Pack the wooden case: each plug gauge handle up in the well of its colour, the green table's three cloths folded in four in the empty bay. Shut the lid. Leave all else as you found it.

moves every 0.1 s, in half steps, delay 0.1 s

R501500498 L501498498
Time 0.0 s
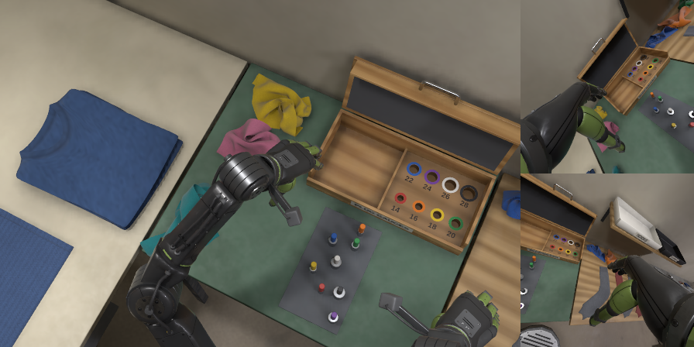C569 R561779286500600500574500567096t515488623i521606624m504606625r487607622l472604602e549780212 L498799356500600500426500432096t515512623i521394624m504394625r487393622l472396602e434793300

E502511
E506536
E511566
E515587
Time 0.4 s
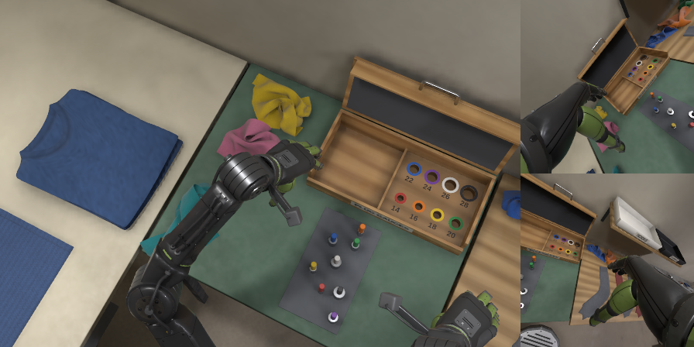C569 R561779287500600500574500567096t515488623i521606624m504606625r487607622l472604602e549780212 L498799356501600500426500432096t515512623i521394624m504394625r487393622l472396602e434793300

E515588
E512566
hold
hold
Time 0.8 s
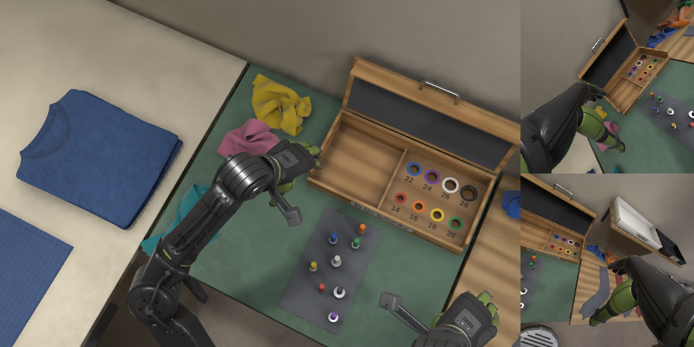C569 R561779287500600500574500567096t515488623i521606624m504606625r487607622l472604602e549780212 L498799356501600500426500432096t515512623i521394624m504394625r487393622l472396602e434793300

hold
hold
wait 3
R501496496e496498503 L502494498
R501488496e496490503 L502486498e500490500
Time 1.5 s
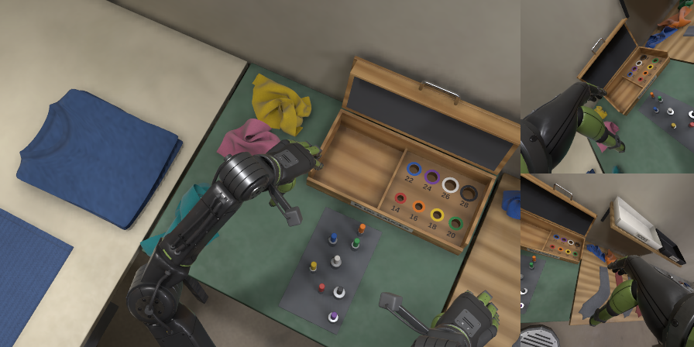C569 R561779287500600500574500567096t515488623i521606624m504606625r487607622l472604602e549780212 L498799356501600500426500432096t515512623i521394624m504394625r487393622l472396602e434793300

R502476498e498478502 L502476498e498480500
R502466498e498468502 L502466498e498470500
R502458498e491464508 L502456498e500462500
R500450498e476470521 L502448498e504456499
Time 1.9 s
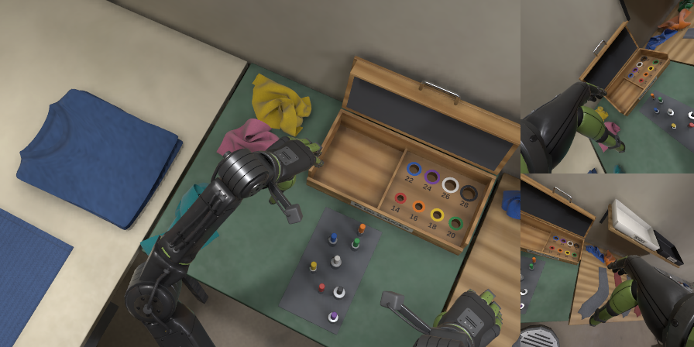C569 R561775286500600500574500567096t515488623i521606624m504606625r487607622l472604602e549775212 L498795356501600500426500432096t515512623i521394624m504394625r487393622l472396602e434789300

R500448498e471474526 L500446498e506454499
R500456498e486466513 L500452498e502458500
R501502496500500500500e498502502 L502498498
Re495500503
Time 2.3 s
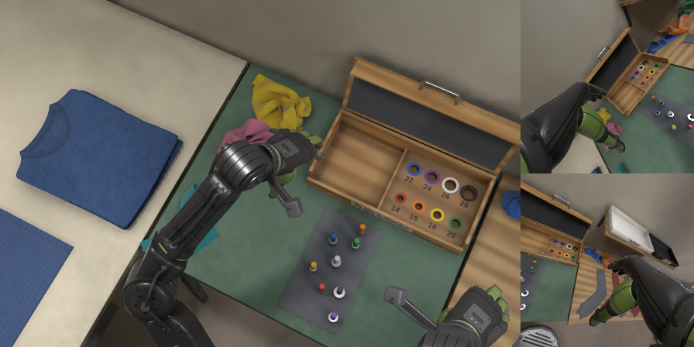C569 R561766287499600500574501567096t515488623i521606624m504606625r487607622l472604602e546770215 L498787356500600500426500432096t515512623i521394624m504394625r487393622l472396602e434781300

hold
L501498496
R500500498
hold
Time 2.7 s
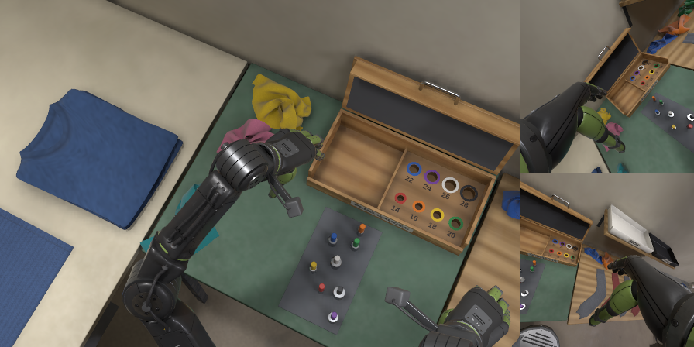C569 R561766286499600500574500567096t515488623i521606624m504606625r487607622l472604602e546770215 L498786356500600500426500432096t515512623i521394624m504394625r487393622l472396602e435781300

R501500496
hold
hold
hold
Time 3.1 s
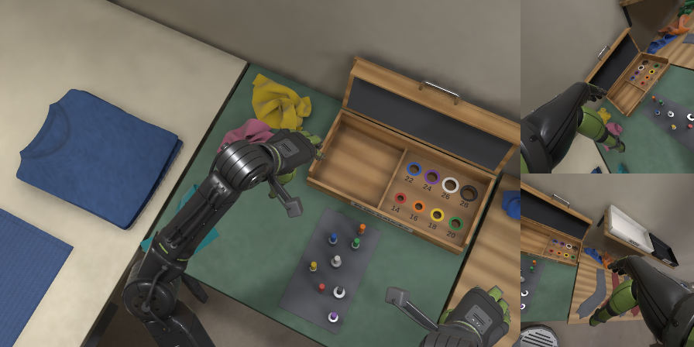C569 R561766286499600500574500567096t515488623i521606624m504606625r487607622l472604602e546770215 L498786356501600500426500432096t515512623i521394624m504394625r487393622l472396602e435781300

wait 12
B500499499
B500497497
B499495496
B499495496
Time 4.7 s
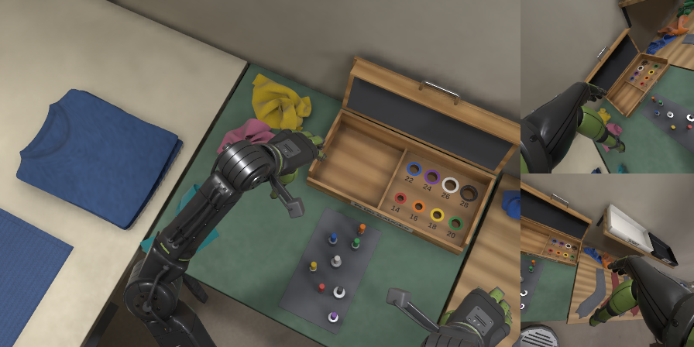C569 R562766285499600500575500567096t515488623i521606624m504606625r487607622l472604602e546770214 L499786355501600500426500433096t515512623i521394624m504394625r487393622l472396602e436781300

B500501500 E499500
E486503
E459508
E425514
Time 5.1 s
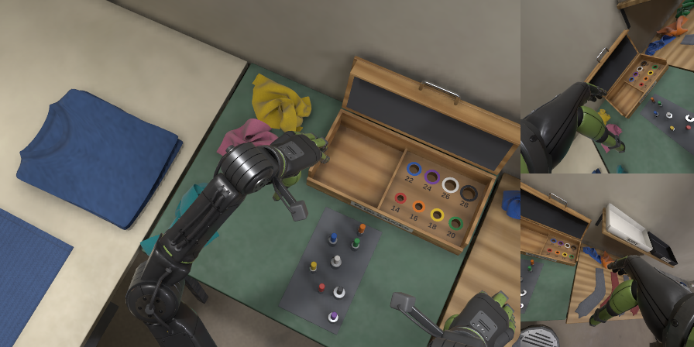C569 R562766285499600500575500567096t515488623i521606624m504606625r487607622l472604602e547770214 L499786355501600500426500433096t515512623i521394624m504394625r487393622l472396602e436781300

E395519
E379522
E380521
E399518
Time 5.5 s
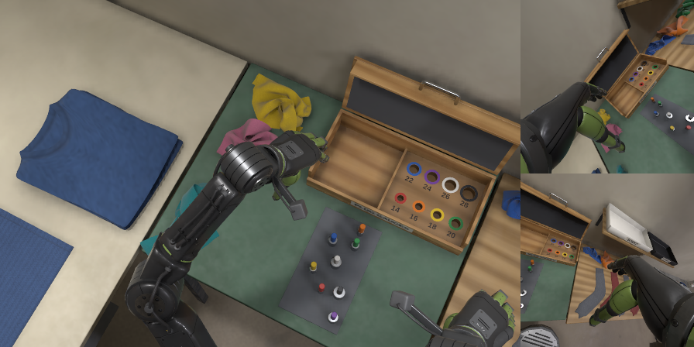C569 R563765285499600500575500567096t515488623i521606624m504606625r487607622l472604602e547770213 L500786355500600500426500433096t515512623i521394624m504394625r487393622l472396602e436781299

E432512
hold
hold
hold
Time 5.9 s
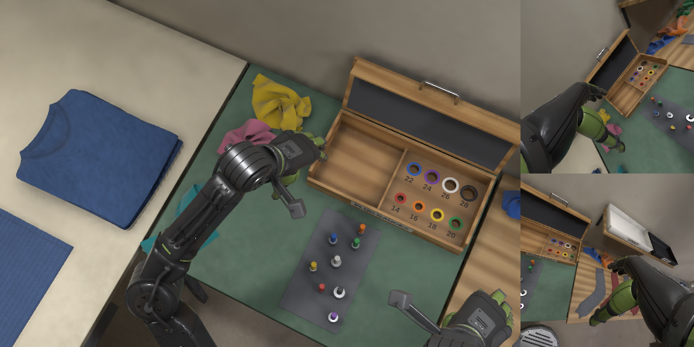C569 R562766285499600500575500567096t515488623i521606624m504606625r487607622l472604602e547770214 L499786355501600500426500433096t515512623i521394624m504394625r487393622l472396602e436781300

hold
hold
hold
R509506490
R519514482
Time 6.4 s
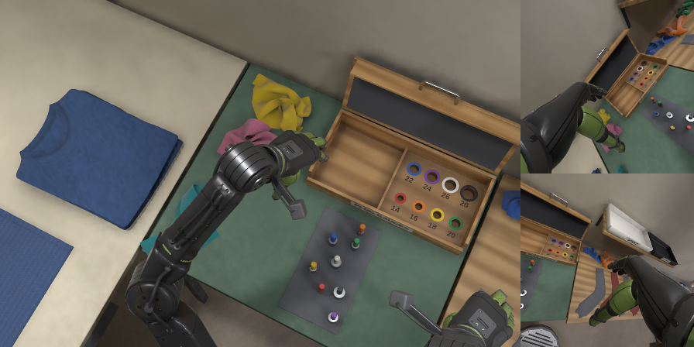C569 R562766285499600500575500567096t515488623i521606624m504606625r487607622l472604602e547770214 L499786355500600500426500433096t515512623i521394624m504394625r487393622l472396602e436781300

R533522469
R540530462
R547538455
R552544451e584506436
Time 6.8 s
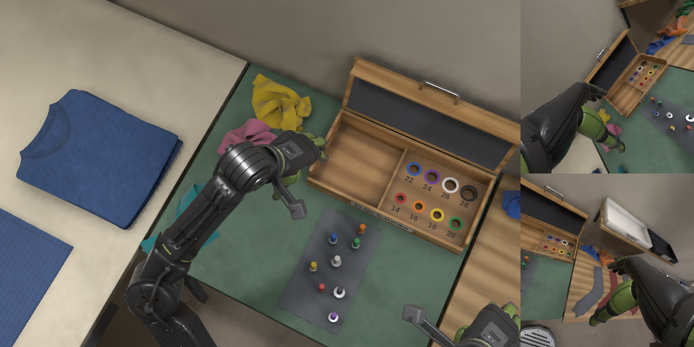C569 R568770279499600500575500566096t515488623i521606624m504606625r487607622l472604602e561765200 L499786355500600500426500433096t515512623i521394624m504394625r487393622l472396602e436781300

R556544449e581514441
R558544450
R555544450
R555544450
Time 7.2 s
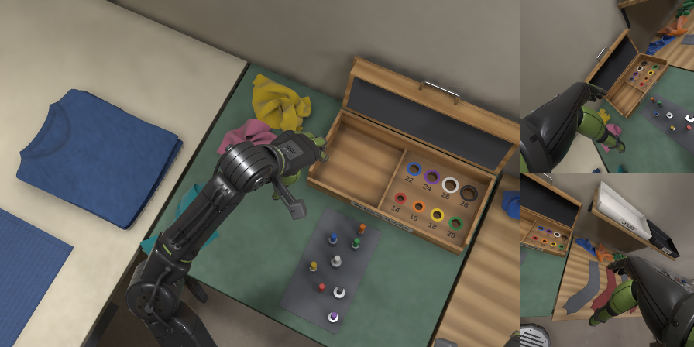C569 R580780269499600501575500567096t515488623i521606624m504606625r487607622l472604602e578767185 L499786355501600500426500433096t515512623i521394624m504394625r487393622l472396602e436781300

R556542449
R556544449
R556544449
R556544449e535530444
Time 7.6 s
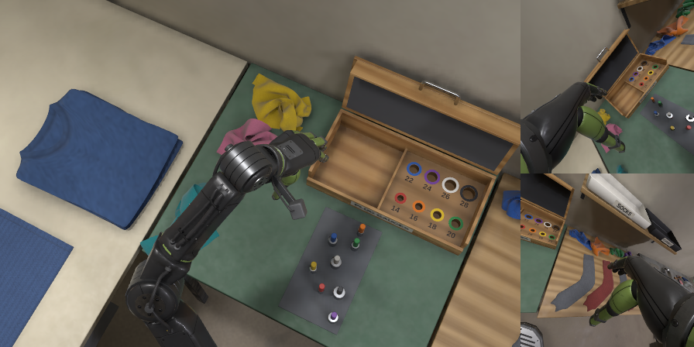C569 R592790258499600501575500567096t515488623i521606624m504606625r487607622l472604602e590773173 L499786355501600500426500433096t515512623i521394624m504394625r487393622l472396602e436781300

R556544449e531530444
R553542449
R550538454
R543534461
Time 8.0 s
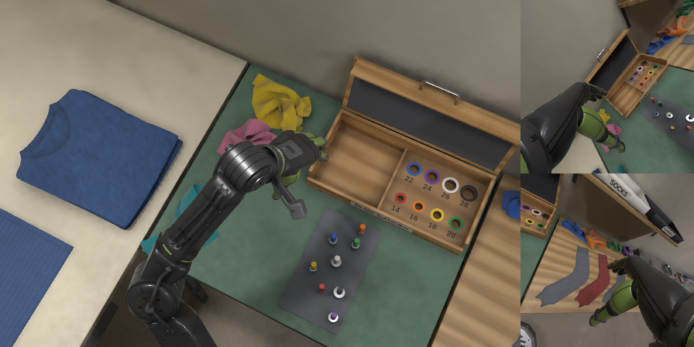C569 R604800248499600501575500567096t515488623i521606624m504606625r487607622l472604602e598781160 L499786355501600500426500433096t515512623i521394624m504394625r487393622l472396602e436781300

R533526469
R522516478
R512506489
hold
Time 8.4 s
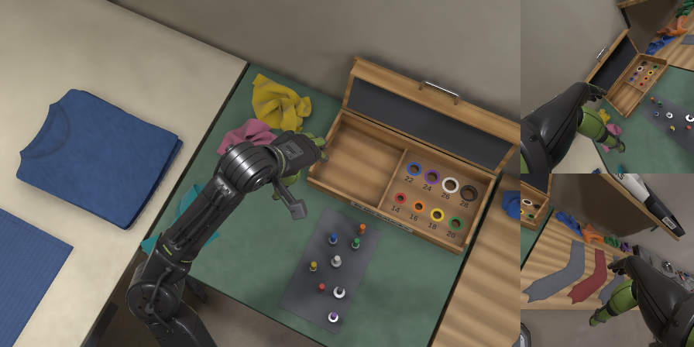C569 R612806241499600500575500567096t515488623i521606624m504606625r487607622l472604602e601786153 L500786355500600500426500433096t515512623i521394624m504394625r487393622l472396602e436781300

hold
R498498499
hold
hold
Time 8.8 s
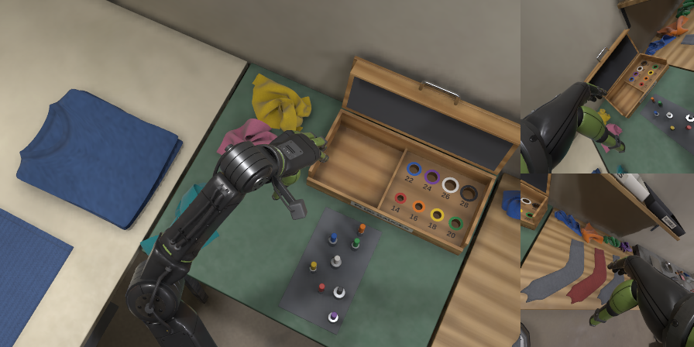C569 R612806241499600500575500567096t515488623i521606624m504606625r487607622l472604602e601787153 L499786355500600500426500433096t515512623i521394624m504394625r487393622l472396602e436781300

hold
R501496496
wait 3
R501500498
hold
Re499492497 L499500497500500500500e492496502
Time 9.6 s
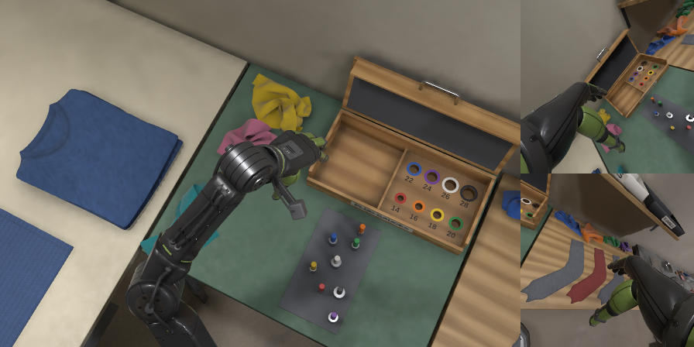C569 R612806240499600500575500567096t515488623i521606624m504606625r487607622l472604602e601787153 L499786355500600500426500433096t515512623i521394624m504394625r487393622l472396602e436781300

Re503486495 Le488492504
R498500499e504484493 L500498500e485490504
Re506484494 Le485490504
Re506484494 Le482488505
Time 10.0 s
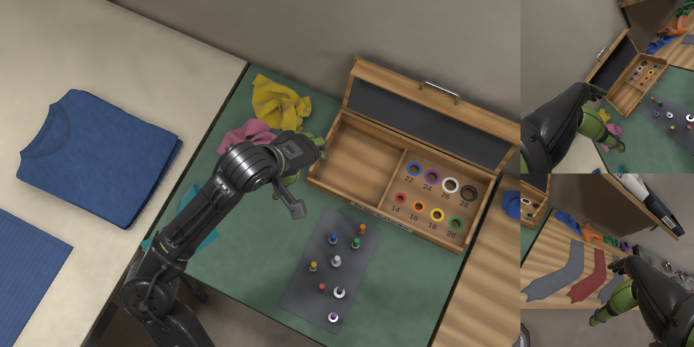C569 R612806240500600500575500567096t515488623i521606624m504606625r487607622l472604602e602784152 L499786355500600500426500433096t515512623i521394624m504394625r487393622l472396602e434780300

Re507480493 L499498497e481488507
Re507478493 Le481486507
R501500498e509476494 L498500499e479484505
Re509474494 Le480484508
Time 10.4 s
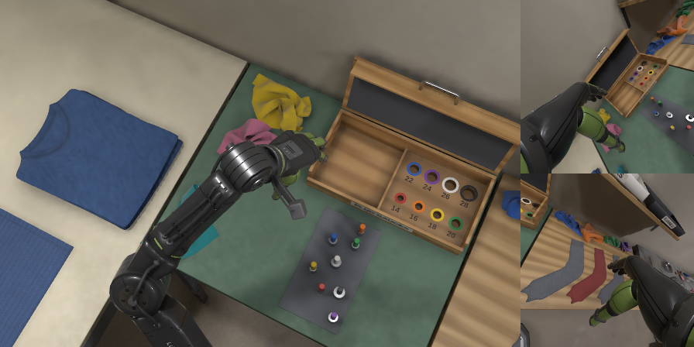C569 R612806240499600500575500567096t515488623i521606624m504606625r487607622l472604602e603780150 L499786355500600500426500433096t515512623i521394624m504394625r487393622l472396602e430777302

Re509474494 L498498499e480484508
Re509474494 Le483484508
Re508474496 Le483484508
Re508472496 L499498497500498500500e483486508
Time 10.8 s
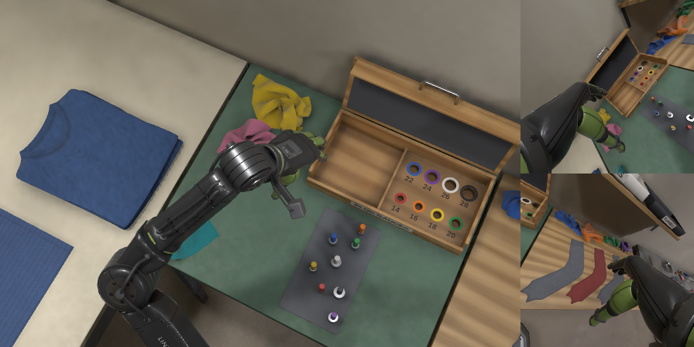C569 R612807240499600500575500567096t515488623i521606624m504606625r487607622l472604602e605774149 L499786355501600500426500433096t515512623i521394624m504394625r487393622l472396602e426773303

Re508472496 Le486486507
Re507472497 L498498499e486486507
Re507472497 Le487486508
Re507474497 Le488488507
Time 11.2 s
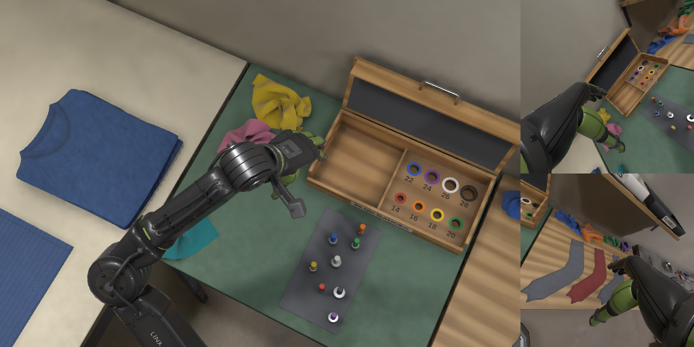C569 R612807240499600500575500567096t515488623i521606624m504606625r487607622l472604602e607768148 L499786355501600500426500433096t515512623i521394624m504394625r487393622l472396602e423770305

R499498497e506478499 Le491490506
Re504482501 L499496497e492492504
Re504484501 Le495492504
R501496496e504486501 L498496496e495494504
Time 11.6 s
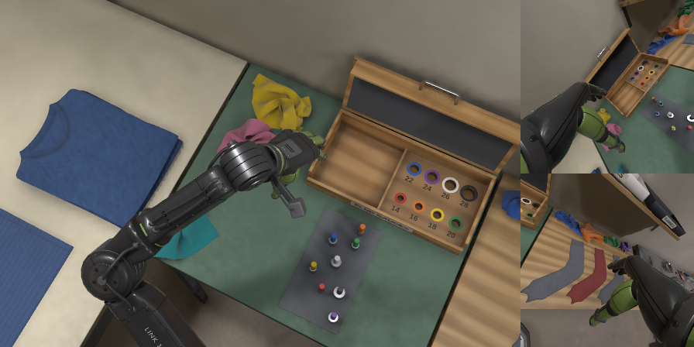C569 R612807241499600500575500567096t515488623i521606624m504606625r487607622l472604602e608763148 L500786355501600499426500433096t515512623i521394624m504394625r487393622l472396602e420768306

Re503488499 L498496496e496494502
Le499496502
hold
hold
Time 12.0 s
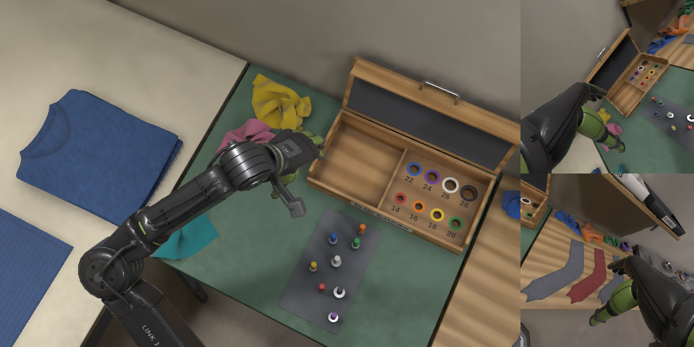C569 R612807240499600500575500567096t515488623i521606624m504606625r487607622l472604602e609761147 L500786355501600499426500433096t515512623i521394624m504394625r487393622l472396602e419767307

hold
B500500501
B501505505
B502515512
B503526519
B503535527
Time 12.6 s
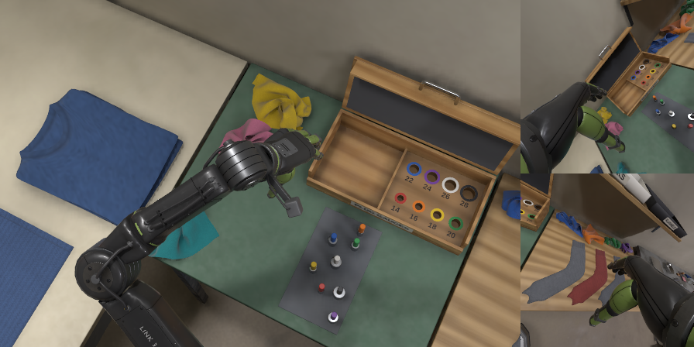C569 R611807243499600501574500568096t515488623i521606624m504606625r487607622l472604602e608761152 L497785356500600500427500432096t515512623i521394624m504394625r487393622l472396602e416767308

B504543533
L492500504 B505549538
B505554542
B504556544
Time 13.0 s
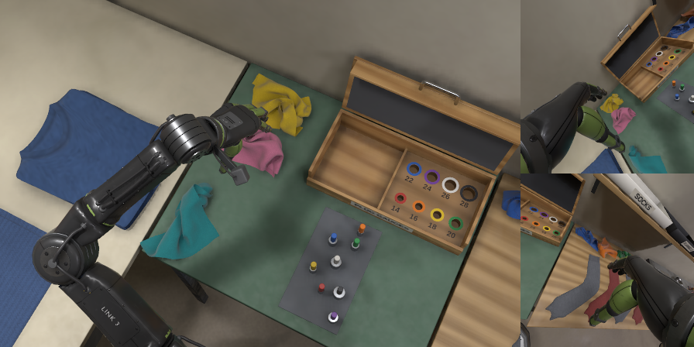C569 R595806270499600500567500575096t515488623i521606624m504606625r487607622l472604602e601761177 L470786371501600499434500425096t515512623i521394624m504394625r487393622l472396602e395767314

B504557544
B505557544
B505555542
B504550539
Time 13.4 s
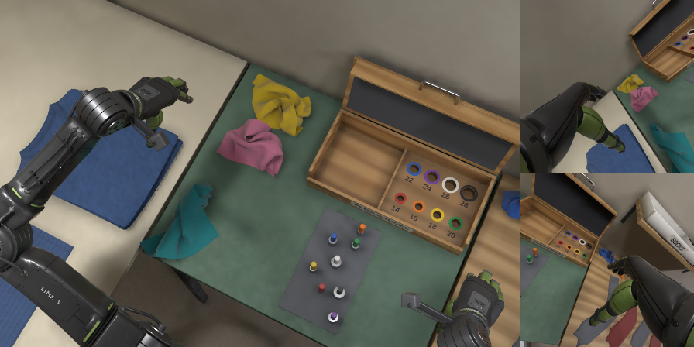C569 R572806298499600500557500582096t515488623i521606624m504606625r487607622l472604602e588761211 L436786384501600500443500418096t515512623i521394624m504394625r487393622l472396602e366767319

B504543534
B503536528
B503527521
B502517514
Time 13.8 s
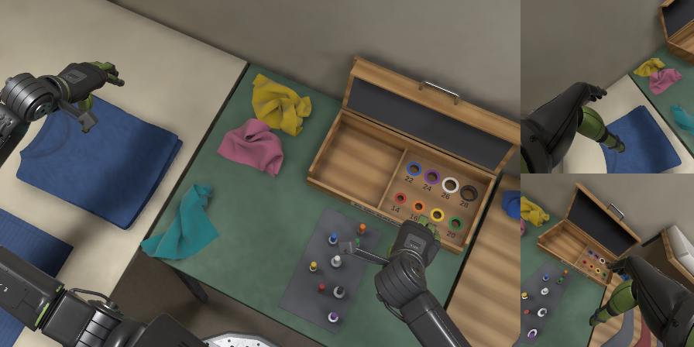C569 R545806325500600500547500588096t515488623i521606624m504606625r487607622l472604602e575761235 L400787394501600499454500411096t515512623i521394624m504394625r487393622l472396602e342767320

B501507506
hold
hold
hold
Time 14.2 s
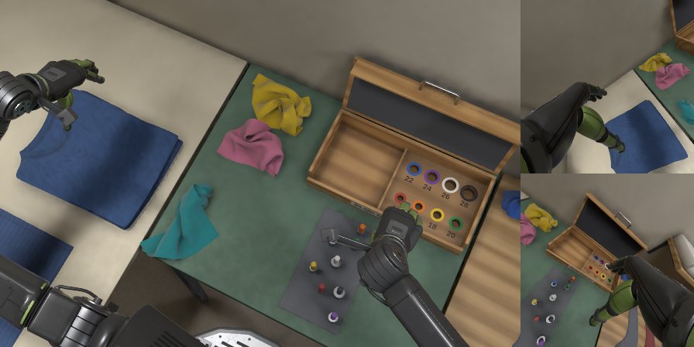C569 R540806329499600500545500589096t515488623i521606624m504606625r487607622l472604602e571761241 L393786394501600500456500410096t515512623i521394624m504394625r487393622l472396602e337766320

hold
hold
hold
hold
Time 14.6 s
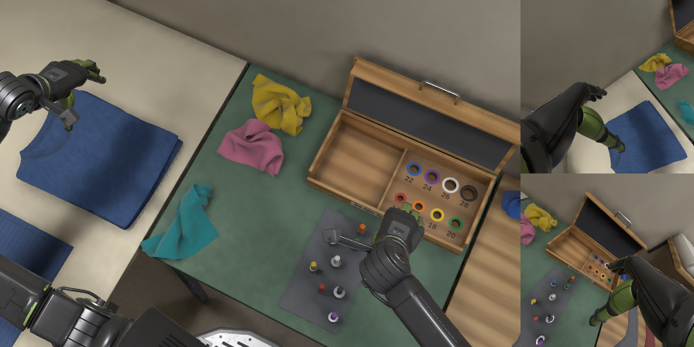C569 R540806329499600500545500589096t515488623i521606624m504606625r487607622l472604602e571761242 L393786394501600500456500410096t515512623i521394624m504394625r487393622l472396602e337767320

hold
hold
Rr500499500
Ri501500500m501500500r500482501l500495503
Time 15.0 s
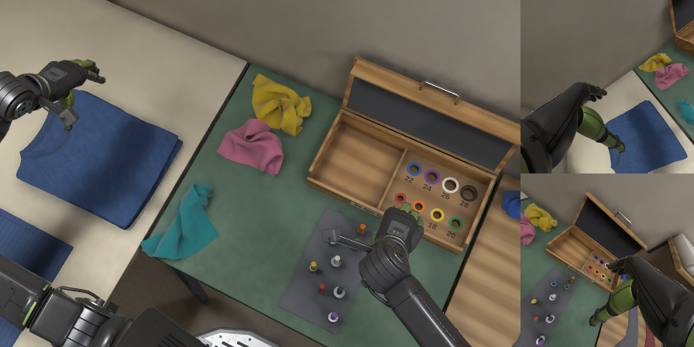C569 R540806329499600500545500589096t515488623i521606624m504606625r487607622l472604602e571761242 L393786394501600500456500410096t515512623i521394624m504394625r487393622l472396602e337767320

Ri502500500r501452490l503467506
Rm502500500r502437461l507440489
R501498497i502500500r502455449l507442460
Rr501481459l502469454
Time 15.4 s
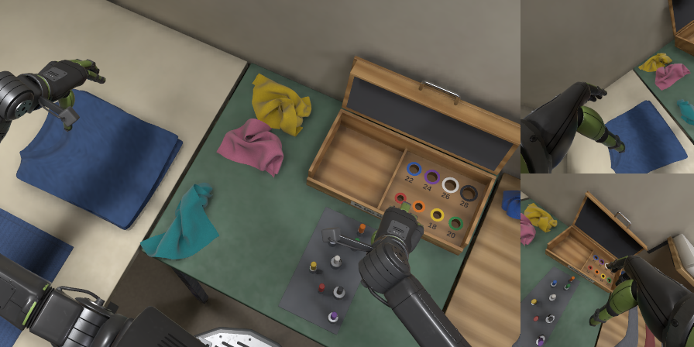C569 R540806330499600500545500589096t515488623i523605624m505606625r488559611l476570608e571761242 L393786395501600500456500410096t515512623i521394624m504394625r487393622l472396602e337767320

Rl501494468
Rr501500496l501501491 L501498497
Rr501500498l501500498
R498500497501500502500r500500498l501500498
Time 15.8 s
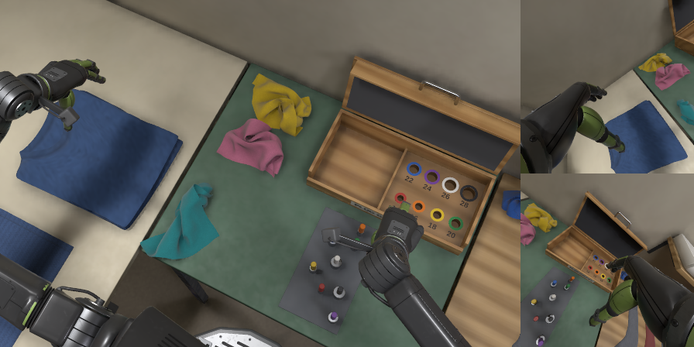C569 R540806330499600500545500589096t515488623i524605624m506606625r490540570l479539562e571761242 L393786395501600500456500410096t515512623i521394624m504394625r487393622l472396602e337767320

R490504500500502507500r500500498l500500498
R478508503499502516500r500500498
R466514507499504523500r500500498l500500499e500500510
R454518507500506532500e498500511
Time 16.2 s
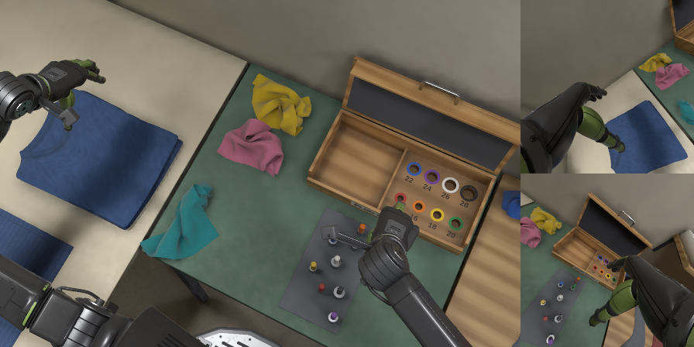C569 R536808330491600500546504589096t515488623i524605624m506606625r490540568l479539560e571761243 L393786394501600500456500410096t515512623i521394624m504394625r487393622l472396602e337767320

R442520508497510541500e500504517
R429520510495514549500e500506522
R420516514493518558500e500508524
R413512514490522567500e499512527
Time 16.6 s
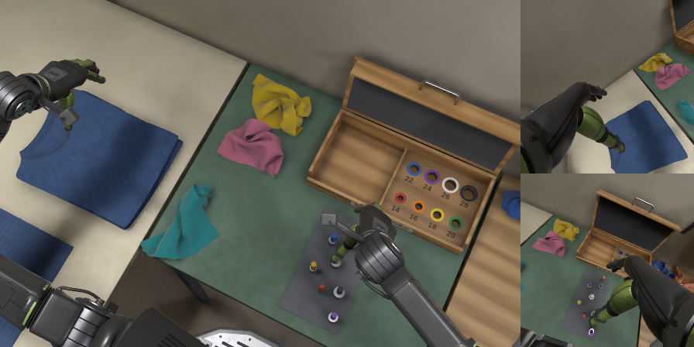C569 R521812333460591499549523584096t515488623i524605624m506606625r490540567l479539559e571762247 L393786395501600500456500410096t515512623i521394624m504394625r487393622l472396602e337767320

R408506517485528573500e499512530
R408498522479536580500e498514533
R411490529474542586500e498518536
R420482535469550589500e496520537
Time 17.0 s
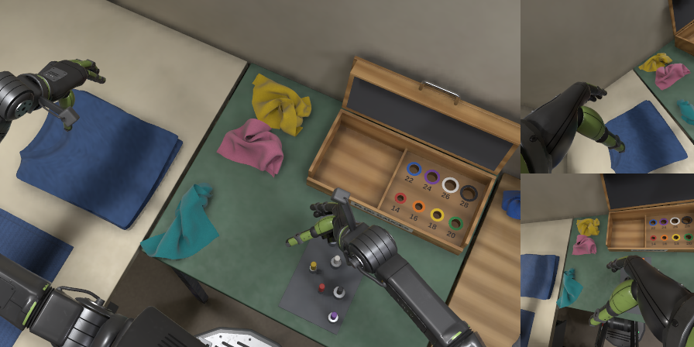C569 R499812339417555505544560567096t515488623i524605624m506606625r490540567l479539559e571764254 L393786395501600500456500410096t515512623i521394624m504394625r487393622l472396602e337767320

R431480545460556593500e495522539
R446478556453562598500e495528542
R467482569447566599500e495532542
R486492575441570601500
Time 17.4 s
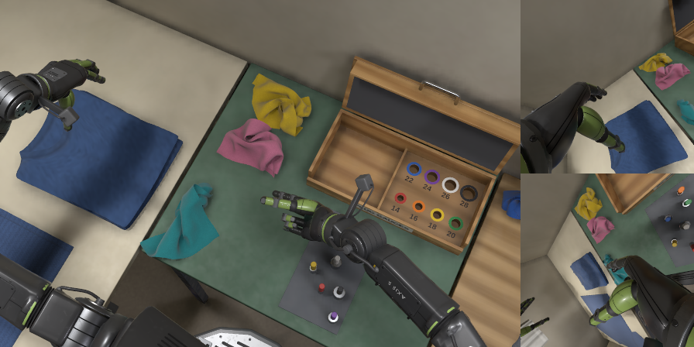C569 R486806349405503532515593534096t515488623i524605624m506606625r490540567l479539559e570769262 L393786395501600500456500410096t515512623i521394624m504394625r487393622l472396602e337767320

R504506580435574603500
R520518579433578604500
R532530572434578601500
R536536560439576598500
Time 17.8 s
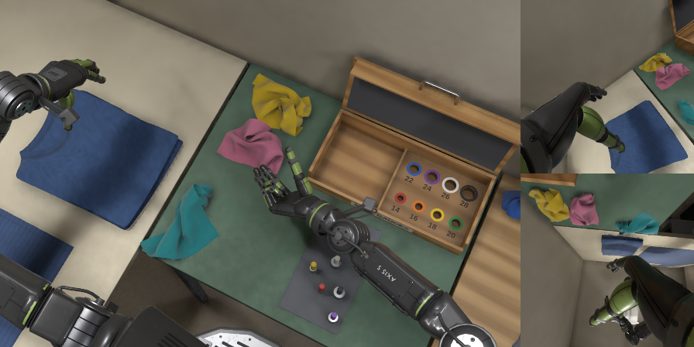C569 R489807371459473587441581497096t515488623i524605624m506606625r490540567l479539559e568777272 L393786395501600500456500410096t515512623i521394624m504394625r487393622l472396602e337767320

R537534543446574595500
R534524525453570590500
R533512509461564585500
R532502497468562580500e496558512
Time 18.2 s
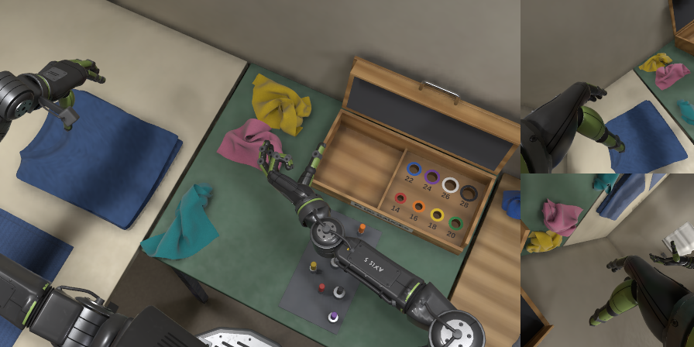C569 R499815381521505598405525519096t515488623i524605624m506606625r490540567l479539559e566787278 L393786395501600500456500410096t515512623i521394624m504394625r487393622l472396602e337767320

R534498486471560578500e494564509
R537500477472558575500e495560503
R540506470472556572500e494552502
R538514464471556568500e492546503
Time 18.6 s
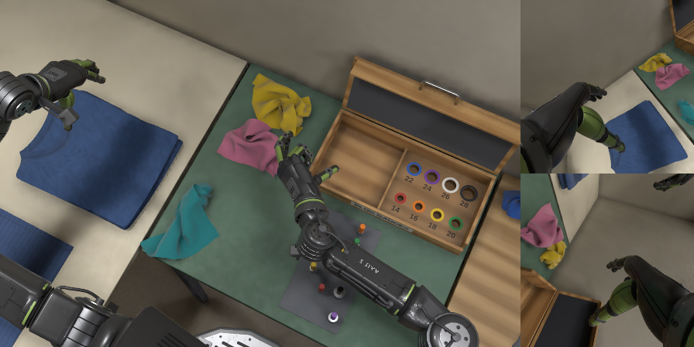C569 R507817377546547575422481559096t515488623i524605624m506606625r490540567l479539559e565800280 L393786395501600500456500410096t515512623i521394624m504394625r487393622l472396602e337767320

R537522458470554566500e489546502
R532524454471552561500e492546498
R529526451472550555500e492544496
R525526449472548551500e491540497
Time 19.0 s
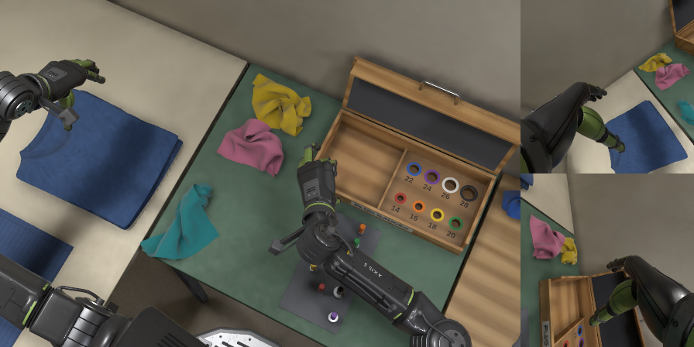C569 R514824366537582543466469589096t515488623i524605624m506606625r490540567l479539559e564810279 L393786395501600500456500410096t515512623i521394624m504394625r487393622l472396602e337767320

R524524450473544545500e492534496
R519520450476540539500e492530496
R516518453478536532500e492528496
R515516458481530525500e492522498
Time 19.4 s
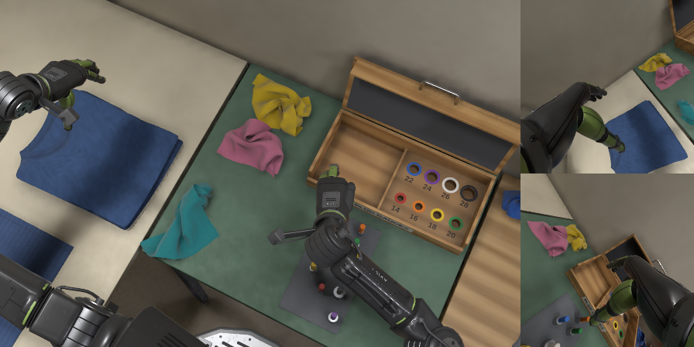C569 R518830355516597517505482598096t515488623i524605624m506606625r490540567l479539559e562818277 L393786395501600500456500410096t515512623i521394624m504394625r487393622l472396602e337767320

R511512463483526521500e495522496
R510508469485522517500e494516499
R507506476489516512500e494510499
R505504482493510507500e497508499
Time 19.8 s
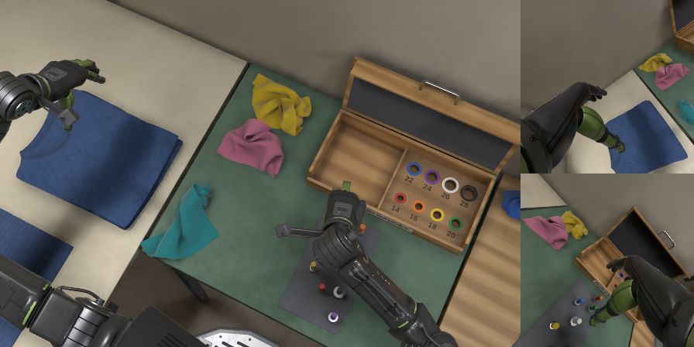C569 R520833347503600503525497597096t515488623i524605624m506606625r490540567l479539559e561823276 L393786395501600500456500410096t515512623i521394624m504394625r487393622l472396602e337767320

R504500488495506503500
R503498493
hold
hold
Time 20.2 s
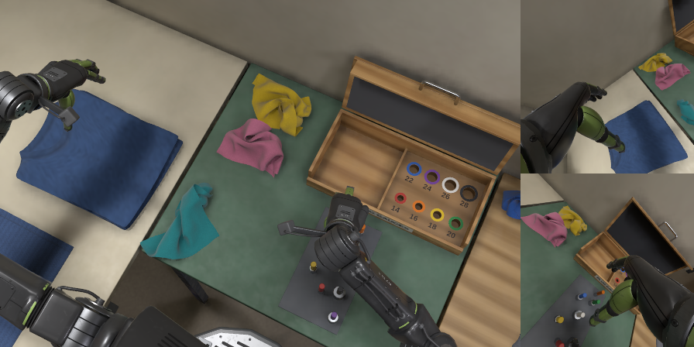C569 R520834345500600500529500596096t515488623i524605624m506606625r490540567l479539559e561824276 L393786395501600500456500410096t515512623i521394624m504394625r487393622l472396602e337767320

R501502497t500511501i500485501m500488500
R501504497
R502508496t500513501i500487500m500488500
R502512496t500512500i500490500m500488500
R501514497t500513500i500488500m500488500
